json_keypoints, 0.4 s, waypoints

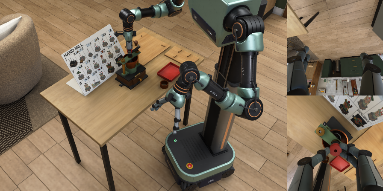R 385 -372 240, 0 1 -100, -31 -95 -1, 22, tips 0 -20 145, 12 19 146, -12 18 146. L 470 333 411, 44 8 -89, -18 98 0, 126, tips 0 75 145, 12 -74 147, -12 -74 147. Base. Camera 817 1032 1382, -24 -64 -73, -93 36 -2
{"right": {"points": [385.0, -373.3, 360.3, 391.7, -352.6, 240.4, 378.5, -392.4, 240.1], "thumb": [0.0, -20.4, 145.3], "index": [11.5, 19.1, 146.3], "middle": [-11.5, 18.0, 146.0]}, "left": {"points": [417.2, 322.6, 517.7, 457.4, 404.5, 410.8, 483.2, 260.7, 410.2], "thumb": [0.0, 75.1, 145.4], "index": [11.5, -74.1, 146.5], "middle": [-11.5, -74.1, 146.5]}, "base": [0.0, 0.0, 0.000]}

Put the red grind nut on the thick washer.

{"right": {"points": [383.7, -372.0, 361.4, 403.3, -359.4, 241.5, 365.9, -385.0, 241.3], "thumb": [0.0, -22.6, 145.3], "index": [11.5, 21.4, 146.4], "middle": [-11.5, 20.3, 146.1]}, "left": {"points": [416.7, 323.2, 517.4, 457.0, 404.3, 410.1, 483.2, 260.6, 410.8]}, "base": [-0.5, 0.1, 0.000]}
